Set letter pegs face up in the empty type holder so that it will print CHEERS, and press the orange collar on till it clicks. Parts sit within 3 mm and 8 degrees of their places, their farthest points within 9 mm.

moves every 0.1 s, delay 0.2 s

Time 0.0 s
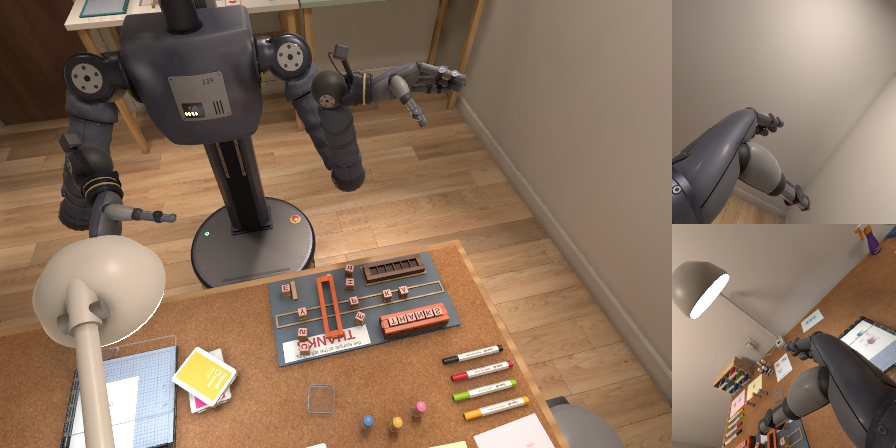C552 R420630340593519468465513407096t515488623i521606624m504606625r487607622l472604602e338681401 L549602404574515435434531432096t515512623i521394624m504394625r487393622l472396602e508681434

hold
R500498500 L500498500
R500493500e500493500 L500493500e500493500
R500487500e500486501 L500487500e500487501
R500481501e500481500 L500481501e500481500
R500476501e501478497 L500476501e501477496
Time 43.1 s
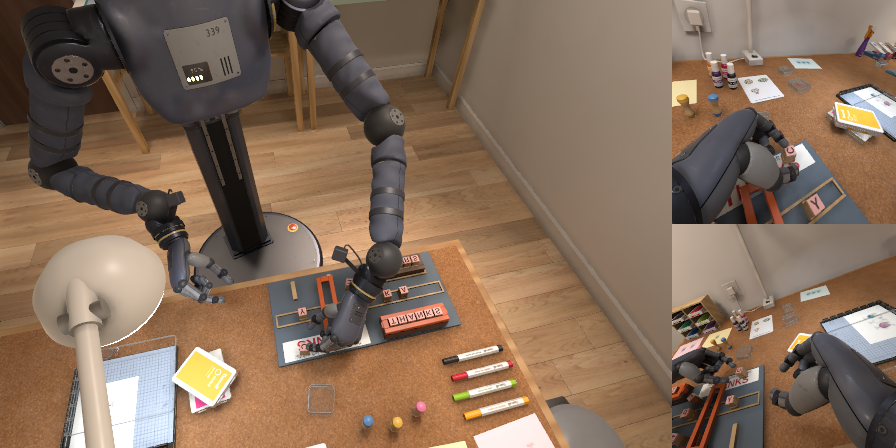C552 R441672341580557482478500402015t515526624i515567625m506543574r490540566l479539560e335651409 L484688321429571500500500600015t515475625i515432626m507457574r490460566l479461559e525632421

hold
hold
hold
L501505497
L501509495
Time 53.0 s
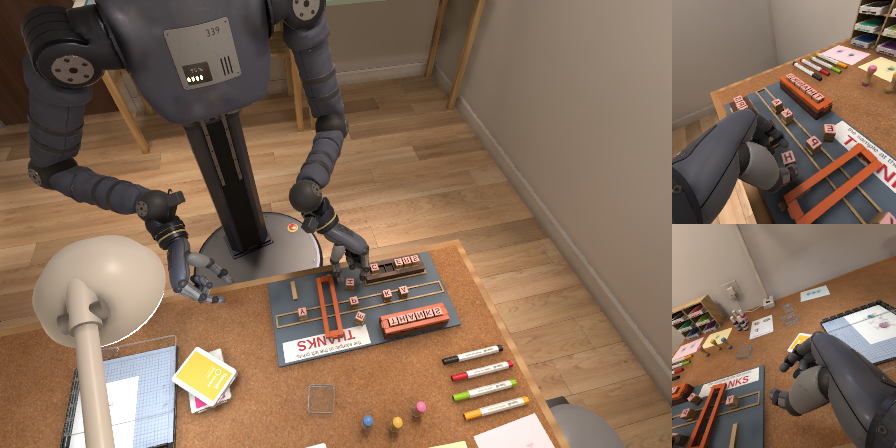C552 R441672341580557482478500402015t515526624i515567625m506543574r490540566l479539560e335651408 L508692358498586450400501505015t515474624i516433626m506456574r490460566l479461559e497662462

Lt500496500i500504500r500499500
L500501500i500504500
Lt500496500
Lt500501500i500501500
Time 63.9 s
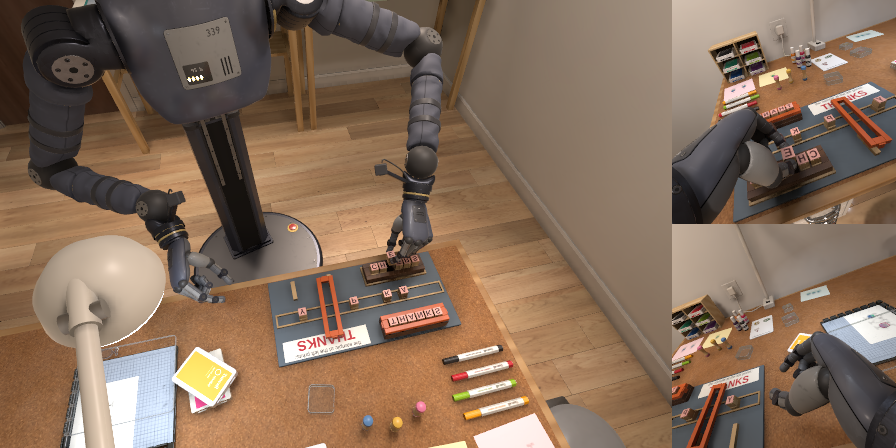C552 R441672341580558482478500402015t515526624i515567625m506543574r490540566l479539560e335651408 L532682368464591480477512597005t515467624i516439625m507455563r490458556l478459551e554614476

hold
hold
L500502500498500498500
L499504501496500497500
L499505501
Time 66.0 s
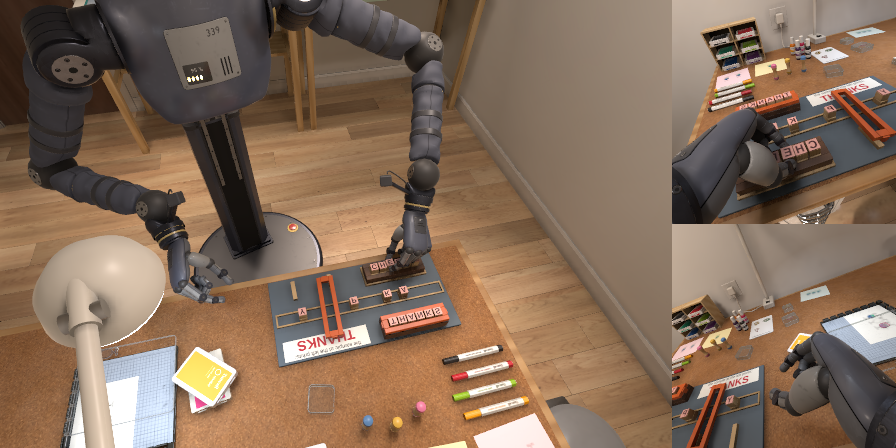C552 R441672341580558482478500402015t515526624i515567625m506543574r490540566l479539560e335651409 L533691368455588483475506597004t515466624i516439625m507455563r490458556l478459551e554615471

hold
hold
Lt501492498i501509497l500499500
Lt500499500i500502500l500499500
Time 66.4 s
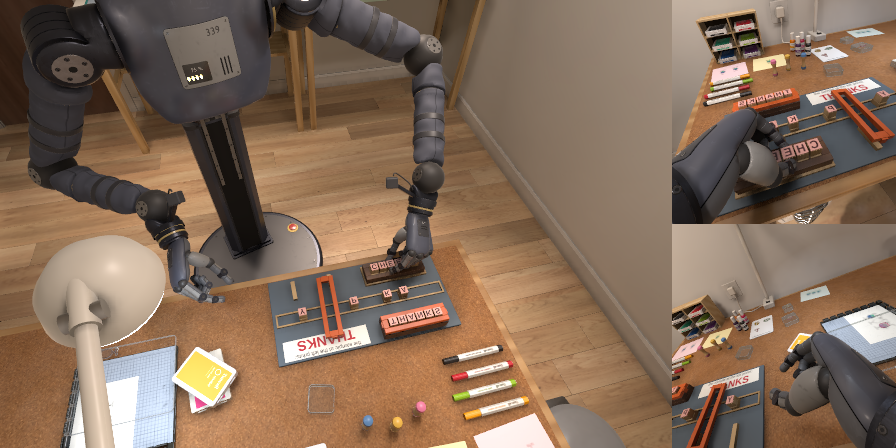C552 R441672341580557482478500402015t515526624i515567625m506543574r490540566l479539560e335651409 L533691368453587484475504597004t516466624i516439625m507455563r490458556l478459551e553616470

Lt500501500i500499500l500501500
Lt500503500i500498500l500501500
Lt500504500i500497499
Lt500506500i500496499m500500502r500501501l501500501
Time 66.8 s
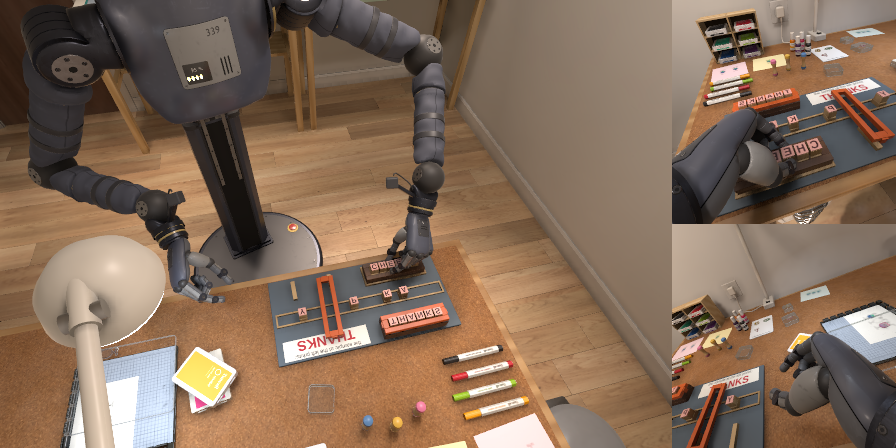C552 R441672341580557482478500402015t515526624i515567625m506543574r490540566l479539560e335651409 L533691368453587484475504597006t516467624i515437626m507455563r489458556l478459551e553616470

Lt499508501m500501505r500501504l501501504
Lt499508501i500498500m499500506l501501503
Lt498508501m499500506r500501507l501501505
Lt498508501m500500505
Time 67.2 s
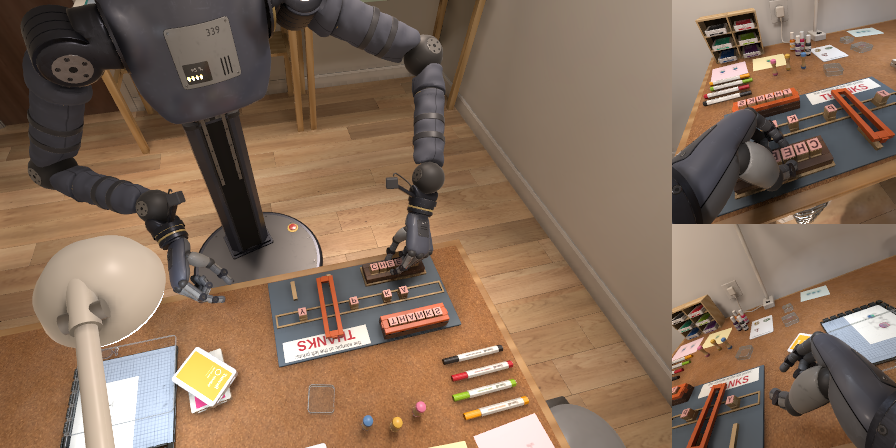C552 R441672341580557482478500402015t515526624i515567625m506543574r490540566l479539560e335651409 L533691368453587484475504597011t517471623i515433625m507456567r490459559l478460554e553616470

L500500500t497507501m500501504r500501504l501500504
L500497500t498504501m500500502r500500502l500500502
L500490499500499500500t500498500m500500502
L498482499500498500500t501496500
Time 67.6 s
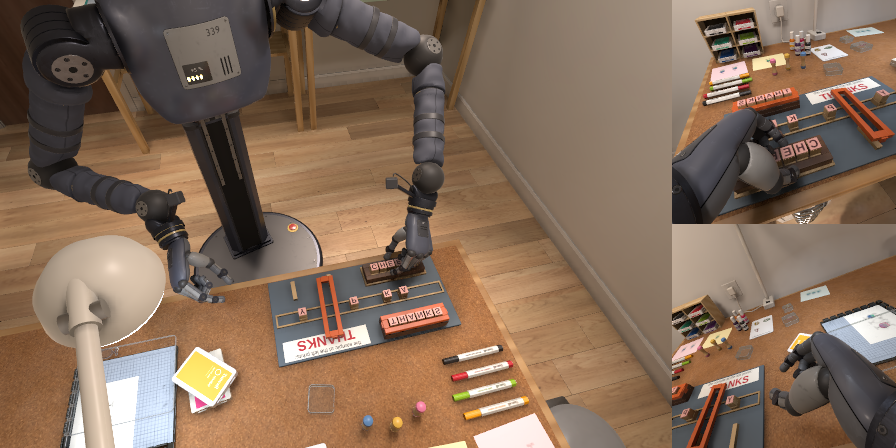C552 R441672341580558482478500402015t515526624i515567625m506543574r490540566l479539560e335651409 L533691368453587485475504597019t514479625i515432625m506457573r490460565l479461559e554616470

L496481498500495499500
L491488496500492500500
L488494495500489500500t500499500
L487496493500487500500t500503500i500497500
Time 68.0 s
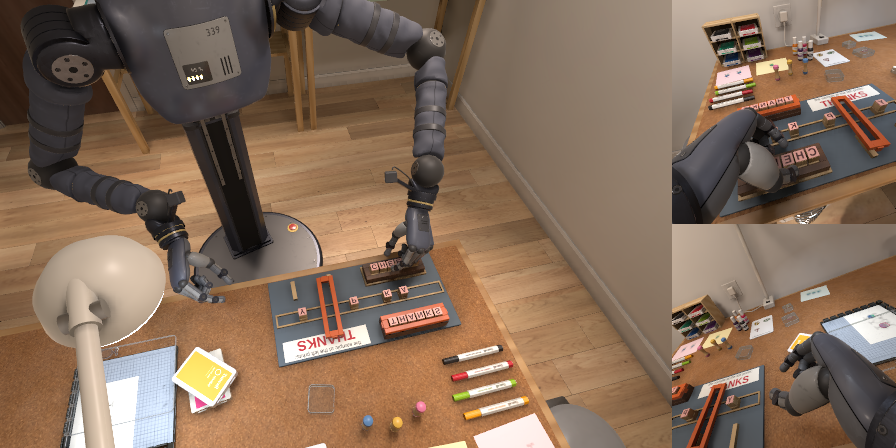C552 R441672341580557482478500402015t515526624i515567625m506543574r490540566l479539560e335651409 L532684367454587482470504595016t515475625i515432625m507457574r490460566l478461559e555612472

L484499491499484500500t500508500i500491500e481537509
L480502490499480499500t500508500e472550508
L479504489500475499500
L477503486499473499500
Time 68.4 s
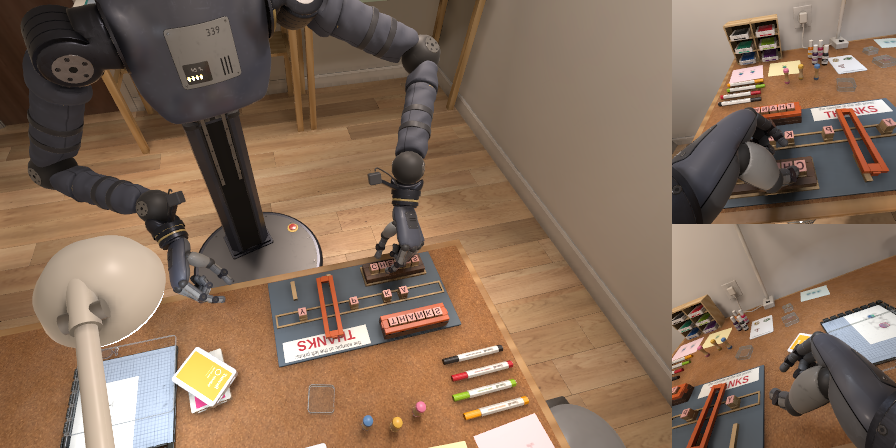C552 R441672341580558482478500402015t515526624i515567625m506543574r490540566l479539560e335651408 L525684364459587472450504587023t515480625i515426625m507457574r490460566l478461559e548626475

L474503485499472498500
L472503485500471498500
L472504484500471498500e449539468
L471504484500472498500
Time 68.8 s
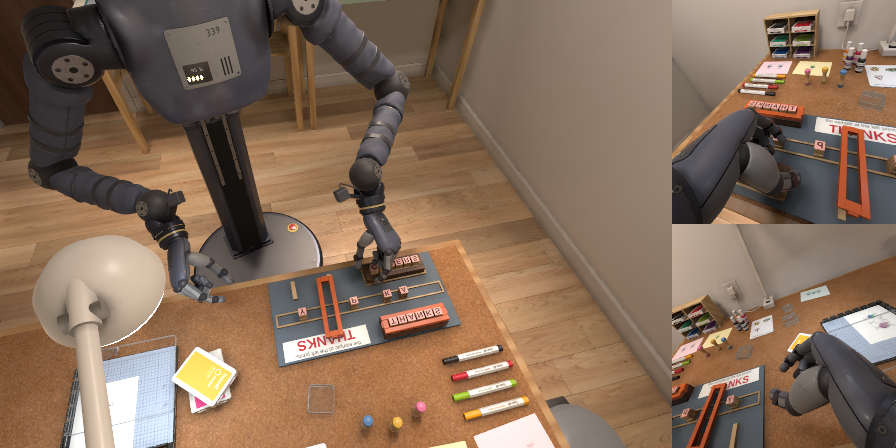C552 R441672341580558482478500402015t515526624i515567625m506543574r490540566l479539560e335651408 L515685357475587458420506560028t515483625i515423625m507457574r490460566l478461559e529647468

L471504484500472499500
L471504484501472499500e449516456
L471504484501473498500e454507454
L474503485501475498500e456502457
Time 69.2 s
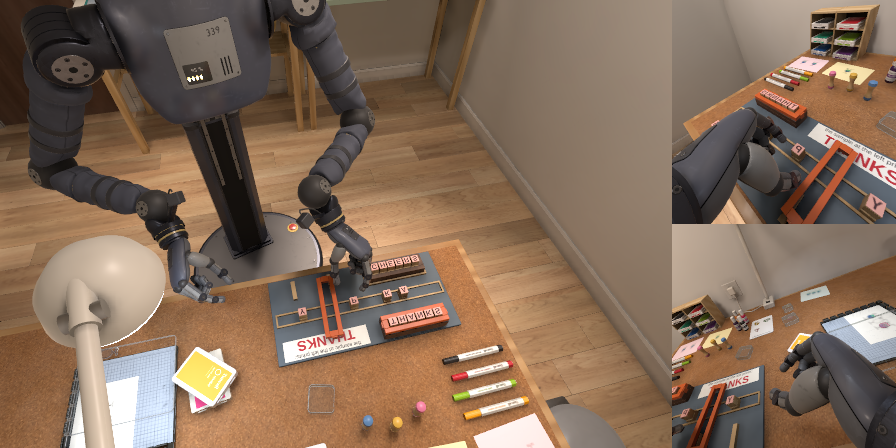C552 R441672341580558482478500402015t515526624i515567625m506543574r490540566l479539560e335651408 L504686351496587451402507520028t515483625i515423625m507457574r490460566l478461559e506658452

L479502488501480499500
L487501493500488500500
L495500497500495500500
hold
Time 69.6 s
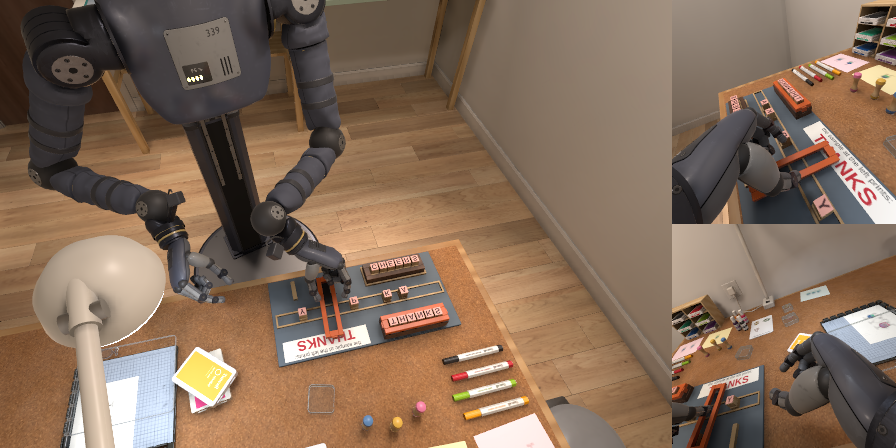C552 R441672341580557482478500402015t515526624i515567625m506543574r490540566l479539560e335651408 L495687345514588454401509486028t515483625i515423625m507457574r490460566l478461559e491658438

L500500500500500500500
hold
hold
L501505500
